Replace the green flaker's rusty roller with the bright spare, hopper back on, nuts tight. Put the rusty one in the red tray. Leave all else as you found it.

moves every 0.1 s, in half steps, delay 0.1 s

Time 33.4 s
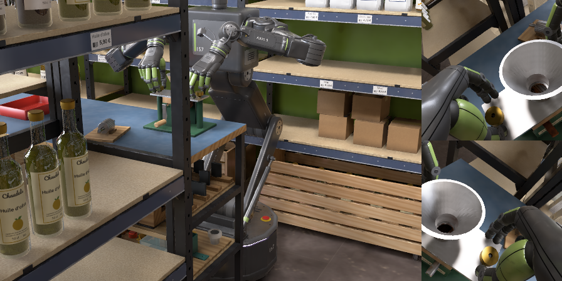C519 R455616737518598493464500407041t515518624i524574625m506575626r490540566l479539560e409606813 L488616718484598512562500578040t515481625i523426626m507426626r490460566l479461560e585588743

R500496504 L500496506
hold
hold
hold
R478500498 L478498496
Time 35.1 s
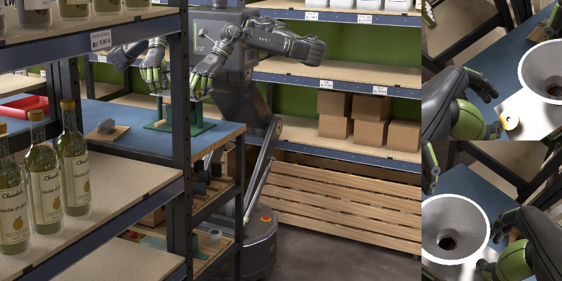C519 R456616733518598492463500407037t520522624i524574625m506575626r490540566l479539560e410605812 L489616714484598511561501579036t508477623i523426626m507426626r490460566l479461560e584588743

R457500507t496495500 L455498511t507505501
R461500487t494498500 L461498487t508499501
R472500470t494503499 L474498470t507494501
R495498462t495507500 L497500464t503493500e494496498
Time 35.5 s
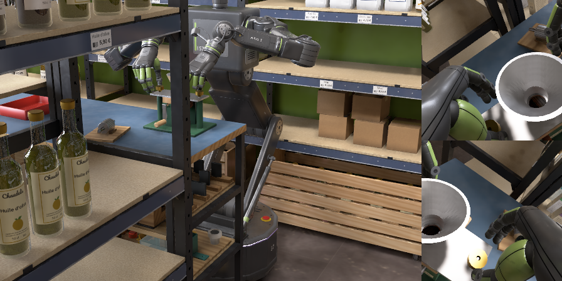C519 R449616734519598493463500407049t516511625i524574625m506575626r490540566l479539560e408605814 L481616715484598512562500579046t516487625i523426626m507426626r490460566l479461560e577588741

R516496465t498509500 L518498467t500494500e510494503
R535496480t501507500 L535498480t497496499e526494508
R544494497t504505500 L542498497e535498513
R543496519t508501500 L539500521t495503500
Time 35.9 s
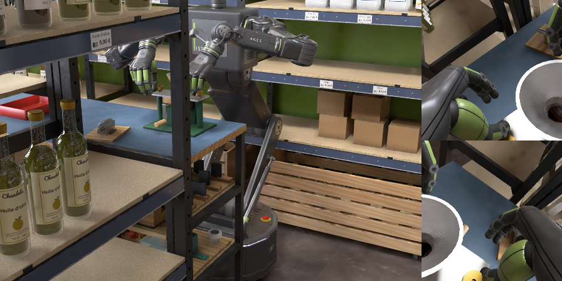C519 R451616727519598493463500407036t508524624i524574625m506575626r490540566l479539560e412603810 L484616708484598512561500579034t519475624i523426626m507426626r490460566l479461560e581587742

R532498536t508495501 L528498536t497506501
R509502545t506489502 L505500544t499507501
R483502541t501488502 L481498543t501506500
R464502526t498489501 L464498528t503503500
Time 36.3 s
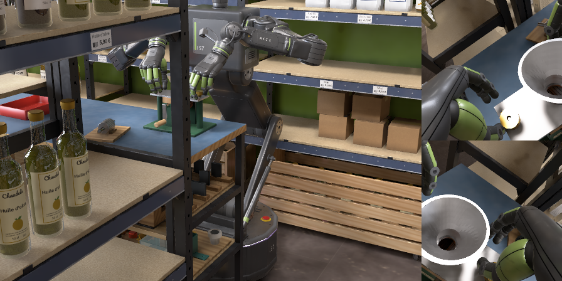C519 R457615732518598492463500407034t519526624i524574625m506575626r490540566l479539560e412604811 L490616713484598512561501579039t512480624i523426626m507426626r490460566l479461560e585587743

R457500507t497494500 L457498507
R463498487t495499500 L465500484t502498500
R476498472 L480500471t500496500
R500496466t498505500 L500498466
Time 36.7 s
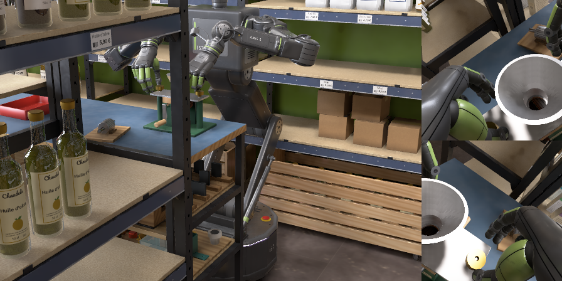C519 R448616733519598493463500407048t515512625i524574625m506575626r490540566l479539560e408605814 L481616714484598512562500579043t517484625i523426626m507426626r490460566l479461560e577588741

R518496467t500507499 L518498467t497497500
R533496480t503507499e520490477 L535498480t496499500
R544496497t507506500e517494483 L542498499t495501500e533498508
R545498517t510502501e511504493 L539498521t496504500
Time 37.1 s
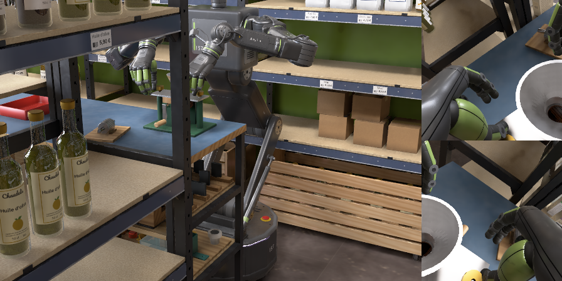C519 R450616727518598493463500407037t508522623i524574625m506575626r490540566l479539560e411603810 L484616708484598512561500579035t516476624i523426626m507426626r490460566l479461560e581588742

R538500537t509495502e502508502 L527496538t498506500
R512502551t505491502 L509498549t500505500
R490498551t501493501 L490496549t502504501
R488498531t498497500 L488498531t502501501
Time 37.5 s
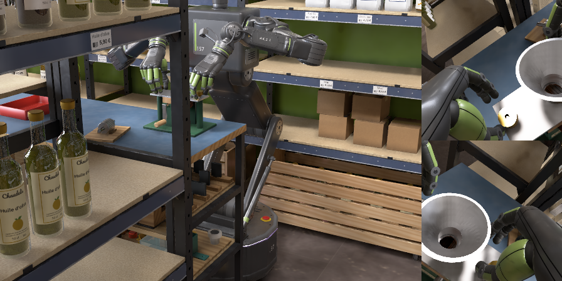C519 R457615734518598492463500407039t518521625i524574625m506575626r490540566l479539560e410605812 L489616716484598512561501579041t513481624i523426626m507426626r490460566l479461560e585587743

R495500512t497499500 Lt502499500
hold
Rt498501500
hold
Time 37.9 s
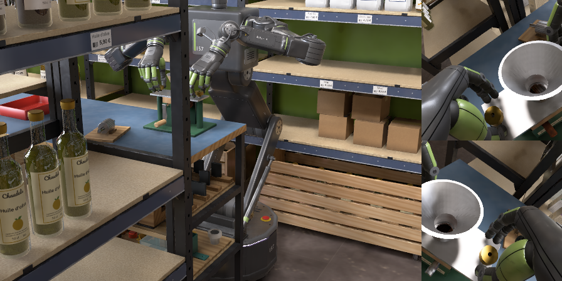C519 R455616737519598493463500407041t516519625i524574625m506575626r490540566l479539560e409605813 L488616718484598512561500579040t515481624i523426626m507426626r490460566l479461560e585587743

hold
L496496504
R496498502
hold
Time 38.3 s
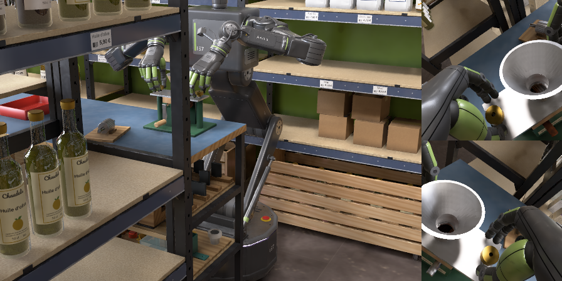C519 R455616737519598493463500407040t515519625i524574625m506575626r490540566l479539560e409605813 L488616718484598512561500579040t515481624i523426626m507426626r490460566l479461560e585587743

hold
hold
R501496510t500512500i500489501m500487500 L506496506t500489500i500512500m500513500
R501494516 L511494509500502500500
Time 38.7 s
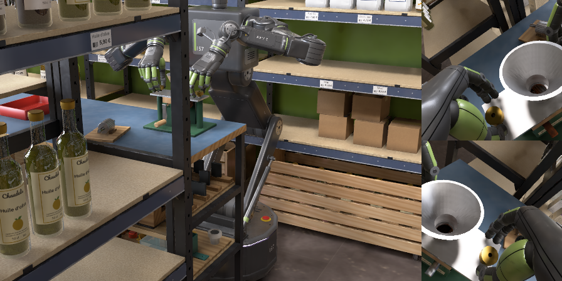C519 R455616737519598493463500407040t515520625i524574625m506574626r490540566l479539560e409605813 L488616718484598512561500579040t515481624i523426626m507426626r490460566l479461560e585587743

R501494512t500511500i500489500m500492500 Lt500489500i500506499m500508499
Rt500505499i500498499m500498499r500500499 Lt500499500i500504499
Rt501509497i499498498m500494496r500500497l500501498 L500498504t500496499i500504499m499505498r500500499l500500499
Rt501510496i499497498m500492496l501500497 Lt501490497i499507499m499509497r500500497l500500497
